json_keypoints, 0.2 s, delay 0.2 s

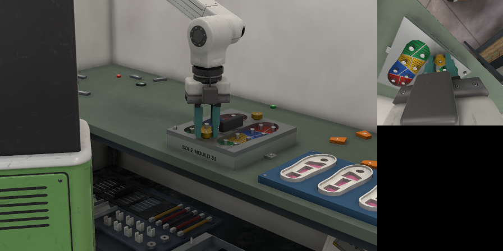R 363 -367 59, 0 0 -100, 5 100 0, 27. Base. Camera -916 -87 531, 93 -17 -33, -18 -98 1
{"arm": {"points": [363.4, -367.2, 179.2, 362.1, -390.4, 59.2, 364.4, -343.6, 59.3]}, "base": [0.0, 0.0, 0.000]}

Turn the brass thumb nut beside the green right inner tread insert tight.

{"arm": {"points": [363.5, -366.3, 180.0, 359.0, -375.0, 60.0, 367.7, -357.0, 60.0]}, "base": [-0.1, -0.2, 0.000]}
